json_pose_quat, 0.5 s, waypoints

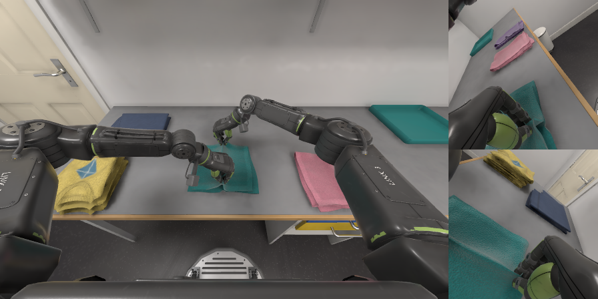R 577 11 862, 0 1 -100, 14 99 1, 1, tips 16 32 124, 21 49 125, 3 49 126, -13 47 122, -28 49 109. L 383 4 863, 0 -1 -100, -15 99 -1, 0, tips 15 -38 124, 21 -51 126, 4 -51 127, -13 -48 122, -28 -49 110. Base. Head 0 49. Camera 102 0 1355, 66 0 -75, 0 -100 0
{"right": {"position": [0.577, 0.011, 0.862], "rotation": [0.000, -0.072, -0.997, -0.006], "gripper": 0.001, "thumb": [0.016, 0.032, 0.124], "index": [0.021, 0.049, 0.125], "middle": [0.003, 0.049, 0.126], "ring": [-0.013, 0.047, 0.122], "little": [-0.028, 0.049, 0.109]}, "left": {"position": [0.383, 0.004, 0.863], "rotation": [0.001, -0.074, 0.997, -0.005], "gripper": 0.000, "thumb": [0.015, -0.038, 0.124], "index": [0.021, -0.051, 0.126], "middle": [0.004, -0.051, 0.127], "ring": [-0.013, -0.048, 0.122], "little": [-0.028, -0.049, 0.110]}, "base": [0.000, 0.000, 0.000], "head": [-0.001, 0.849]}

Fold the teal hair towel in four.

{"right": {"position": [0.570, 0.010, 0.901], "rotation": [0.000, -0.072, -0.997, -0.005], "thumb": [0.021, 0.078, 0.099], "index": [0.018, 0.023, 0.111], "middle": [0.006, 0.034, 0.117], "ring": [-0.013, 0.046, 0.121], "little": [-0.027, 0.049, 0.109]}, "left": {"position": [0.375, 0.006, 0.902], "thumb": [0.021, -0.079, 0.099], "index": [0.018, -0.026, 0.113], "middle": [0.005, -0.034, 0.117]}, "head": [0.001, 0.849]}
